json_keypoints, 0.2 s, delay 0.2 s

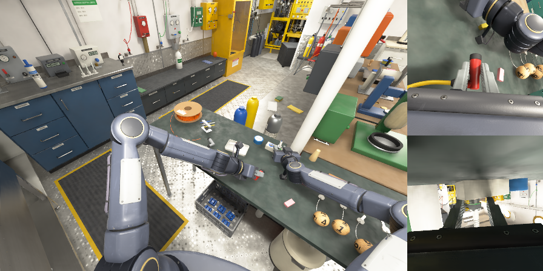R 724 -226 41, 94 11 -32, -11 99 0, 39. L 499 -108 76, 35 -75 -56, -53 -65 54, 20. Base. Camera 54 20 652, 72 19 -67, 25 -97 0
{"right": {"points": [610.7, -239.4, 80.1, 726.9, -255.7, 41.3, 720.2, -197.2, 41.3]}, "left": {"points": [456.7, -17.7, 142.8, 488.2, -120.7, 86.3, 509.4, -94.6, 64.7]}, "base": [0.0, 0.0, 0.000]}

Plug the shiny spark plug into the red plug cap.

{"right": {"points": [611.5, -238.9, 78.3, 725.4, -235.9, 39.4, 723.1, -216.0, 39.4]}, "left": {"points": [456.7, -17.8, 143.0, 493.5, -114.3, 81.1, 504.1, -101.2, 70.3]}, "base": [0.2, 0.0, 0.000]}
